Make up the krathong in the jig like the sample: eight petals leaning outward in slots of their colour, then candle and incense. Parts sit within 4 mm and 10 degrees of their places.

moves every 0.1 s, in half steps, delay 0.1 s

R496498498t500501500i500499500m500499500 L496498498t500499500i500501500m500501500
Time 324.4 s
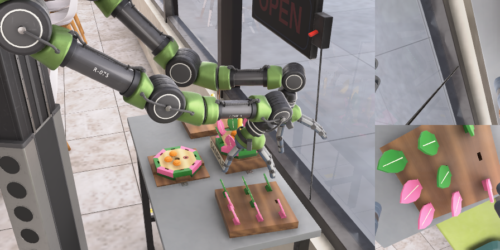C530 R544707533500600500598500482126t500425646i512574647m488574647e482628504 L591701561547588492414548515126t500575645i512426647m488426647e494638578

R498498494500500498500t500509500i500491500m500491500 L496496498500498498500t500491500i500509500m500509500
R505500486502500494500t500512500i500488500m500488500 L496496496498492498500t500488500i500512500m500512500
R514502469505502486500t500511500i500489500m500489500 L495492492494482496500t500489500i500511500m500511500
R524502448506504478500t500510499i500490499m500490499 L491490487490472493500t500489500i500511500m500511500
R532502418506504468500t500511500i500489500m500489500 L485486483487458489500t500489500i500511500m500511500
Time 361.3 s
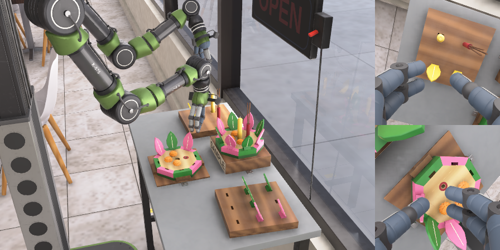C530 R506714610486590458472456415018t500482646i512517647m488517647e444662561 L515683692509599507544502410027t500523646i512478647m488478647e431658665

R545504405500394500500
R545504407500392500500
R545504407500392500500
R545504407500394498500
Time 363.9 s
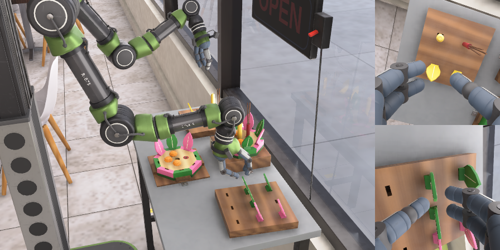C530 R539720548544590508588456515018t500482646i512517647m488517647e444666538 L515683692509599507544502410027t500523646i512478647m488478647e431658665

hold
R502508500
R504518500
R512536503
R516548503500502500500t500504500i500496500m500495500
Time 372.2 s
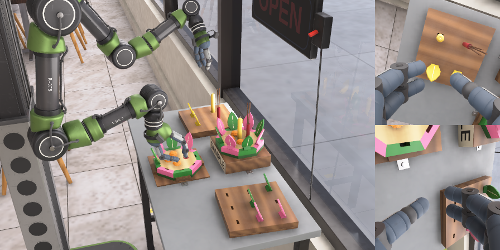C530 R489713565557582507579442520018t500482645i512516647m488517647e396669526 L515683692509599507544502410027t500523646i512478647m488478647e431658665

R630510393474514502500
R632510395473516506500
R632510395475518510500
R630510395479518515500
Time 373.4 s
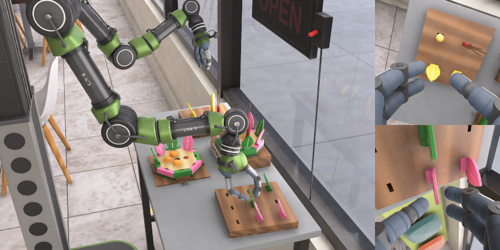C530 R544721519547584474588457519018t500482645i512516647m488517647e447665535 L515683691509599507544502410027t500523646i512478647m488478647e430658665

hold
R504506496
R509518493
R515534487500502500500
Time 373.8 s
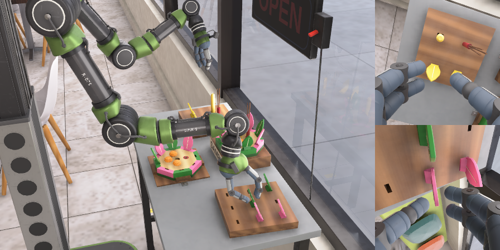C530 R545722519547584474588457519018t500482645i512516647m488517647e447665535 L515683692509599507544502410027t500523646i512478647m488478647e431658665

R519546485t500504500i500495500m500494500
R519544485t500505500i500494500
R513534489m500494499
R507518492t500505500i500494499m500493499
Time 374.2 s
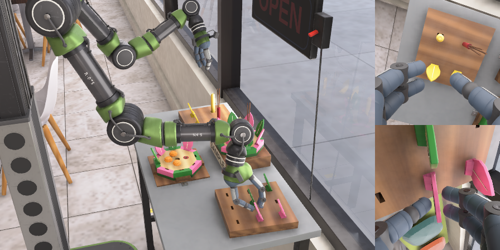C530 R548729517546584473588457518010t500485645i512513647m488512647e451664535 L515683691509599507544502410027t500523646i512478647m488478647e431658665

Rt500505500i500494500m500494500
Rt500505500i500495500m500495500
Rt500501500i500498500m500499500
Rt500504498i500497498m500497498
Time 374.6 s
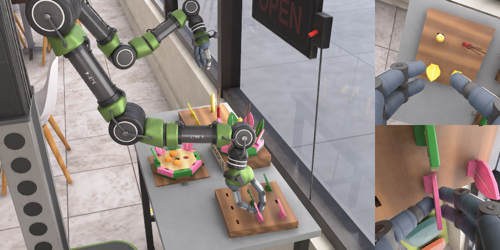C530 R549731516547584473588457518002t500489646i512508647m488508647e453663534 L515683691509599507544502410027t500523646i512478647m488478647e430658665

Rt500508496i500494497m500494497
Rt500511495i500492496m500491496
hold
Ri500492496m500491496
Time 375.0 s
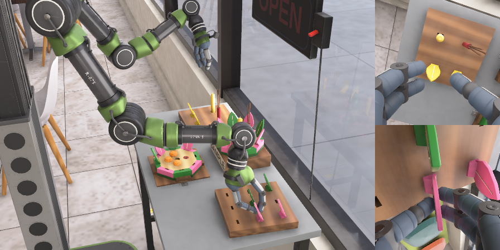C530 R549731516547584473588457518000t500490645i512508646m488507647e453663534 L515683691509599507544502410027t500523646i512478647m488478647e431658665

hold
Ri500492497
R498496500
R498488500
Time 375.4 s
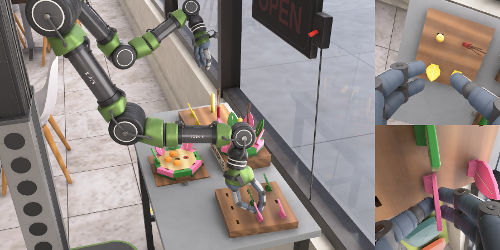C530 R549731516547584473588457518000t500490645i512508646m488507646e453663534 L515683691509599507544502410027t500523646i512478647m488478647e431658665

R498474500
R496450500
R494430504
R475426518500496498500
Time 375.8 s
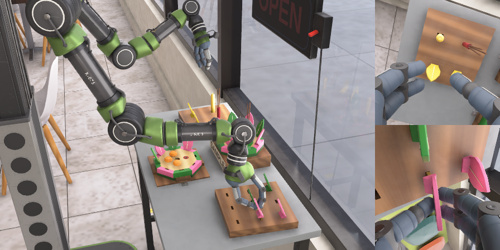C530 R549726516547584473588457518000t500490645i512508646m488507646e452663534 L515683691509599507544502410027t500523646i512478647m488478647e431658665

R451436539500492498500
R421456562500482498500
R398474583500472498500
R381490596500462500500
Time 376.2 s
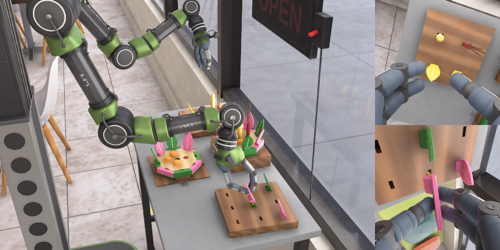C530 R540716523549584477587456524000t500490645i512508646m488507646e444666536 L515683691509599507544502410027t500523646i512478647m488478647e431658665

R374498599500454500500
R372500601500450502500
R374502599500448502500
R374502599500448502500
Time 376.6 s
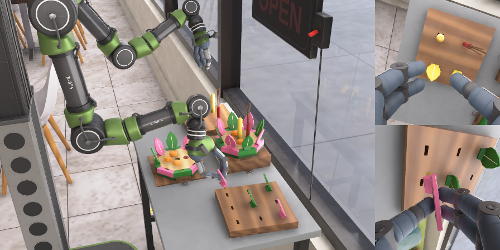C530 R519715541553584490577456546000t500490645i512508646m488507646e422671536 L515683692509599507544502410027t500523646i512478647m488478647e431658665

R374502599500448500500
R374502601500448500500
R374504601502448500500
R376506601502454500500
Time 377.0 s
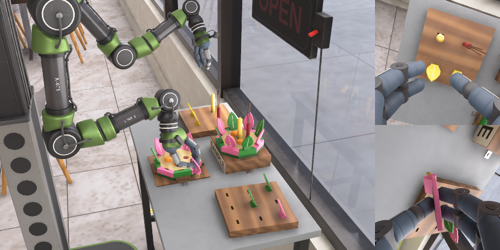C530 R498715559554584506560457567000t500490645i512508646m488507646e404670530 L515683692509599507544502410027t500523646i512478647m488478647e431658665

R381508598502462500500
R396518585502474500500
R415528568502484502500
R445534544
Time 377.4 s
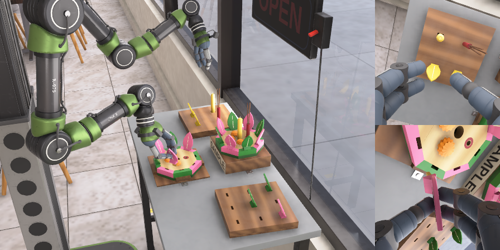C530 R479717575552584517545457578000t500490645i512508646m488507646e398668519 L515683692509599507544502410027t500523646i512478647m488478647e431658665

R470532524
R487522509
hold
hold
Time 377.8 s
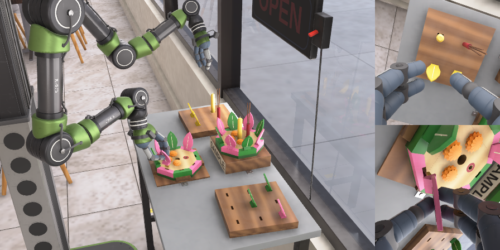C530 R474722580551584518543457579000t500490645i512508646m488507646e399668516 L515683692509599507544502410027t500523646i512478647m488478647e431658665

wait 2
R500500500500498500500
R500504500498496502500
R500508500498494502500
R498510500498496502500
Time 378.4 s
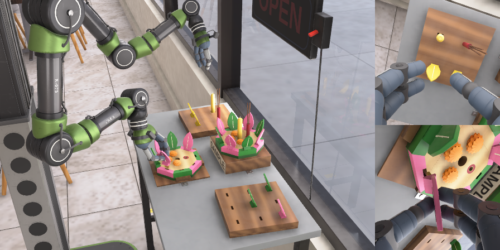C530 R473722580550584519543457579000t500490645i512508646m488507646e399668516 L515683692509599507544502410027t500523646i512478647m488478647e431658665

R498512500
R496514500
R498514500
R498514500
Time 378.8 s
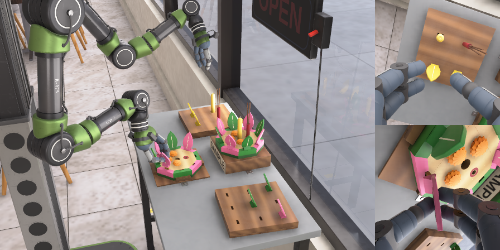C530 R474725580549585519542458581000t500490645i512508646m488507646e400668516 L515683692509599507544502410027t500523646i512478647m488478647e431658665

R498514498
R498514498
R498514498
R498510500
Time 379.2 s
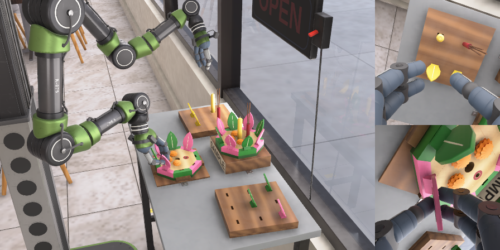C530 R473727580549585519542458581000t500490645i512508646m488507646e400668516 L515683692509599507544502410027t500523646i512478647m488478647e431658665

hold
hold
R498500498t500509496
Rt500504498i500496498m500496498
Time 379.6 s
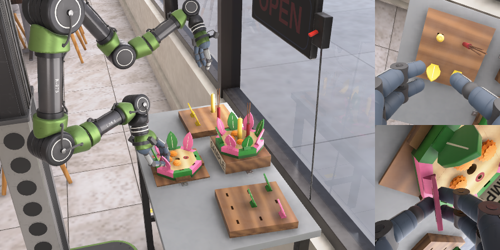C530 R473728580549585519542458581000t500490645i512508646m488507646e400668516 L515683692509599507544502410027t500523646i512478647m488478647e431658665

Rt500499500i500501500m500501500
Rt500498500i500502500m500502500
Rt500497500i500503500m500503500
Rt500496500i500504500m500504500
Rt500494500i500507500m500508500
Rt500496500
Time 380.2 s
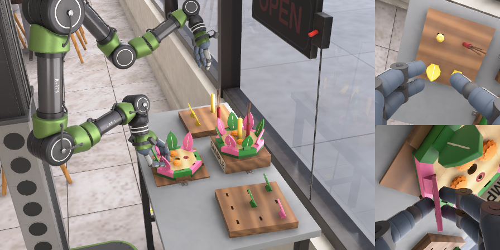C530 R473729580549585519542458581005t500487645i512510647m488509646e400668516 L515683692509599507544502410027t500523646i512478647m488478647e431658665

Rt500497500
hold
Ri500501500
R498492498
R494482494
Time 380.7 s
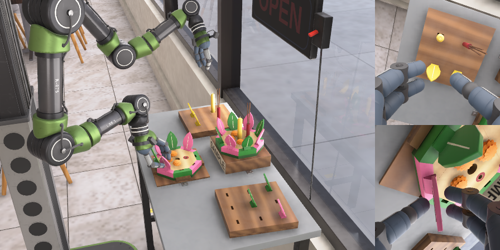C530 R473729580549585519542458581017t500482645i512516647m488517647e400668516 L515683692509599507544502410027t500523646i512478647m488478647e431658665

R493462485
R489440479
R508432473500502500500
R535436466502504500500
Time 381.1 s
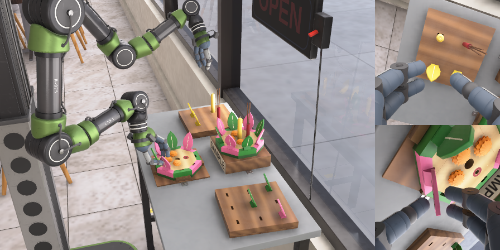C530 R473723578549585519542458581018t500482645i512517647m488517647e398668515 L515683692509599507544502410027t500523646i512478647m488478647e431658665

R575454461506512502500
R613474458508522503500
R641490458514534503500
R656500457516544503500
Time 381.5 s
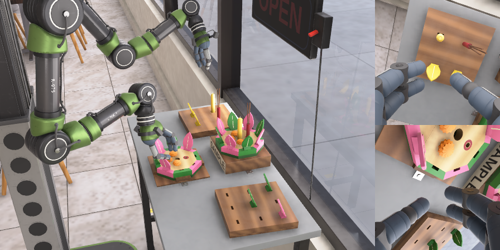C530 R483714572549585518547456577018t500482645i512517647m488517647e398669521 L515683691509599507544502410027t500523646i512478647m488478647e431658665

R660504455520550503500
R660506453522552506500
R660504453522554508500
R662504456521554512500
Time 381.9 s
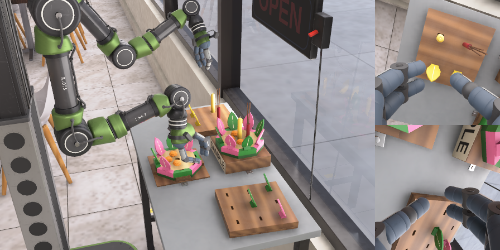C530 R510715565551585514566451556018t500482645i512517647m488517647e414671534 L515683692509599507544502410027t500523646i512478647m488478647e431658665

R662502456519554515500
R660504457517548519500
R645506458513538517500
R625508463507526511500
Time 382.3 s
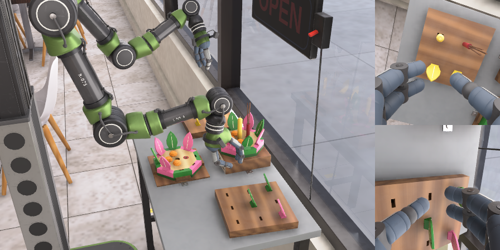C530 R538716557547588509584452527018t500482645i512517647m488517647e442667540 L515683692509599507544502410027t500523646i512478647m488478647e431658665

R592512473504514504500
R559514482
R529512490
R510508495
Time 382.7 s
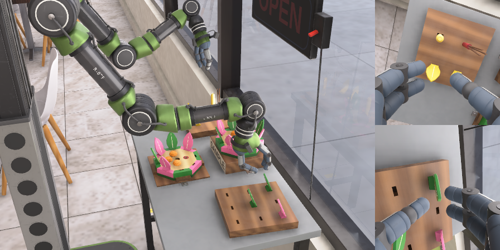C530 R556719552543590507589456515018t500482645i512517647m488517647e462658540 L515683691509599507544502410027t500523646i512478647m488478647e430658665

hold
hold
R498498500
hold
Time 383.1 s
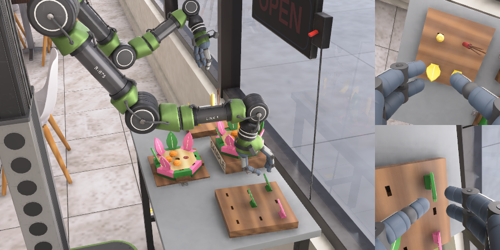C530 R558720551544590507589456515018t500482645i512517647m488517647e463657540 L515683692509599507544502410027t500523646i512478647m488478647e430658665

hold
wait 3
R500508500
R504518500
R510536501
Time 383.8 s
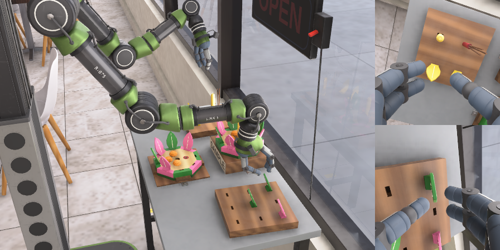C530 R558721552543590507589456515018t500482645i512517647m488517647e463657540 L515683692509599507544502410027t500523646i512478647m488478647e430658665

R516548501t500503500i500496500m500496500
R514548501t500504500i500495500m500495500
R510538501t500504500i500495500m500495500
R504520500502500500500t500504500i500495500m500495500
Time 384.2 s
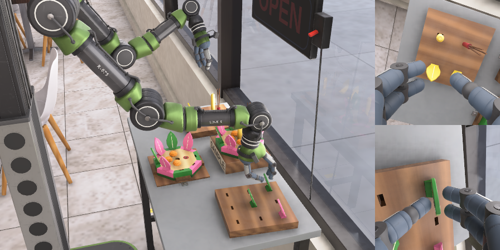C530 R561728552544590507589456515012t500485645i512513647m488514647e467655541 L515683692509599507544502410027t500523646i512478647m488478647e430658665

R500508500t500504500i500495500m500495500
Rt500504500i500495500m500495500
R498498500500500500500t500504500i500495500m500495500
Rt500499500i500497500m500497500
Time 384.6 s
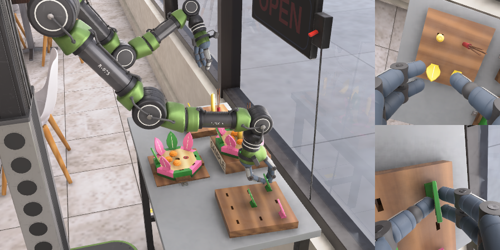C530 R561730552543590508589456515003t500489645i512509647m488509647e468654541 L515683691509599507544502410027t500523646i512478647m488478647e430658665

Rt500504498i500497498m500497498
Rt500508496i500494497m500494497
Rt500511495i500493496m500493496
hold
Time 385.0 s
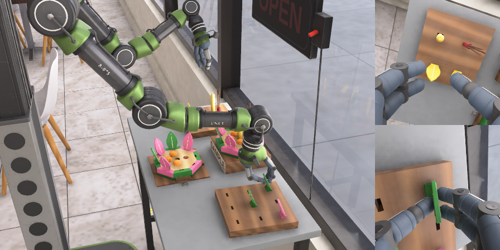C530 R561731552543590507589456515001t500489645i512507646m488508646e469653541 L515683692509599507544502410027t500523646i512478647m488478647e430658665

Ri500493497m500493497
R498492500
R498480500
R498458500
R494436500
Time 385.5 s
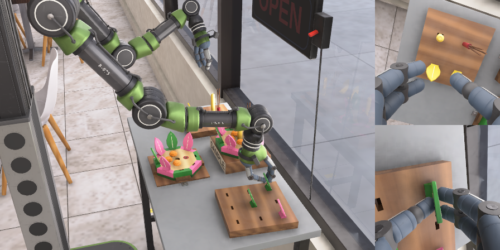C530 R561729552543590507589456515000t500490644i512507646m488507646e468654541 L515683692509599507544502410027t500523646i512478647m488478647e430658665

R477424506500492500500
R449430514500482500500
R416448526500460498500
R391470532500436496500
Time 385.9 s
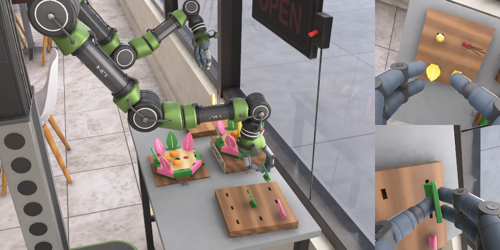C530 R559718553543590509588456518000t500490644i512507646m488507646e464657541 L515683691509599507544502410027t500523646i512478647m488478647e430658665

R377486537500414494500
R373496539498402496500
R375500537498398500500
R379502537498398504500
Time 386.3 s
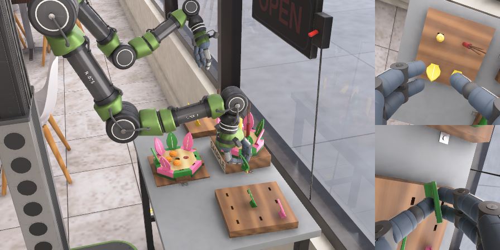C530 R539714560537589527570454554000t500490644i512507646m488507646e446666540 L515683692509599507544502410027t500523646i512478647m488478647e430658665

R381502539498398506500
R381502539498396504500
R377502541500398502500
R373502543500402502500
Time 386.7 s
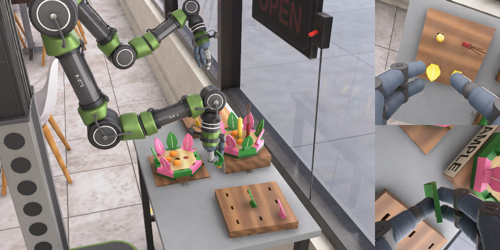C530 R518715567514590542528456585000t500490644i512507646m488507646e432669539 L515683692509599507544502410027t500523646i512478647m488478647e431658665

R375508541500420502500
R385520538500442500500
R412530528500466500500
R445534518
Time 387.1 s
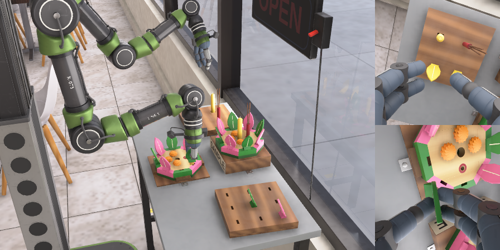C530 R497716575492590543484456589000t500490644i512507646m488507646e419671536 L515683692509599507544502410027t500523646i512478647m488478647e431658665

R473526508
R490516501
R496506500
hold
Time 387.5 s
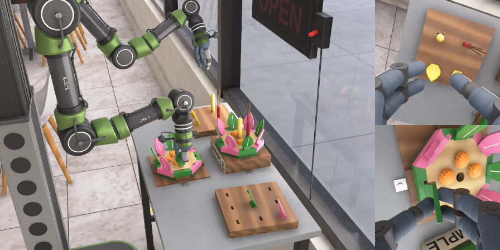C530 R490721577489590542478457587000t500490644i512507646m488507646e413671534 L515683692509599507544502410027t500523646i512478647m488478647e431658665

hold
hold
R500502498
R500506498
R502510500500502502500
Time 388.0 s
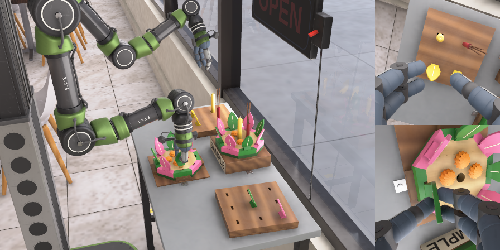C530 R490722577489590542478456587000t500490644i512507646m488507646e413671534 L515683692509599507544502410027t500523646i512478647m488478647e431658665

R500512500
R500512500
R498514498
R498514498
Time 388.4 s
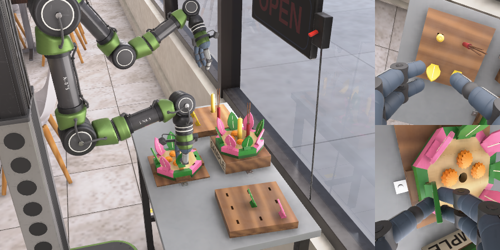C530 R490724577488590542479456587000t500490644i512507646m488507646e414671534 L515683692509599507544502410027t500523646i512478647m488478647e431658665

R496514498
R498514498
R498512498
R498512500
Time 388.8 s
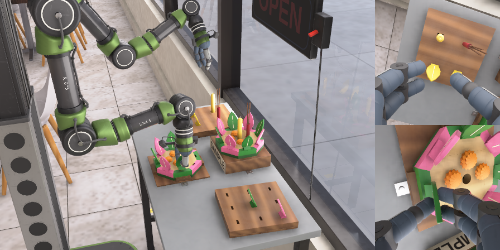C530 R490726577488590542479456587000t500490644i512507646m488507646e414671534 L515683692509599507544502410027t500523646i512478647m488478647e431658665

R498510500
hold
hold
hold
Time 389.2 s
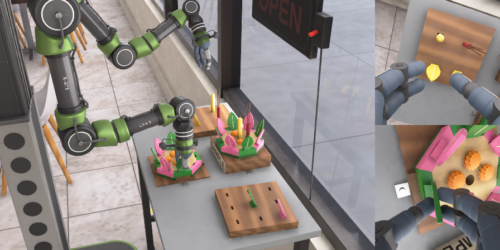C530 R490728577488590542479456587000t500490644i512507646m488507646e414671534 L515683692509599507544502410027t500523646i512478647m488478647e431658665

Rt500506498i500494498m500495498
Rt500502499i500498499m500498499
Rt500499500i500501500m500501500
Rt500498500i500502500m500502500
Rt500497500i500504500m500504500
Rt500495500i500506500m500506500
Rt500494500i500507500m500507500
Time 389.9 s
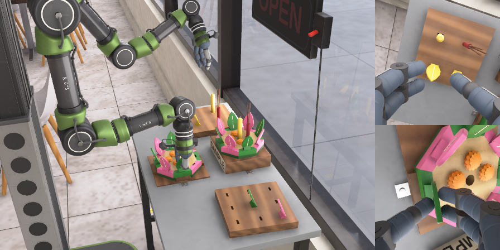C530 R490728577488590542479456587006t500487645i512510646m488510646e414671534 L515683692509599507544502410027t500523646i512478647m488478647e431658665

Rt500496500
Rt500498501
Ri500502500
R498496498
R500488494
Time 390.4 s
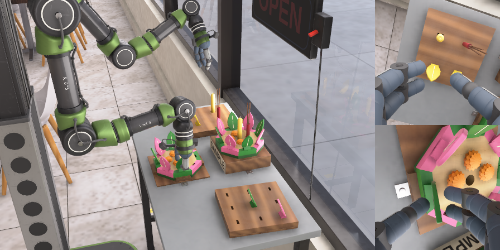C530 R490728577488590542479456587017t500482645i512516647m488516646e414671534 L515683692509599507544502410027t500523646i512478647m488478647e431658665

R501474488
R503452480
R512436471500502500500
R533432454500508500500
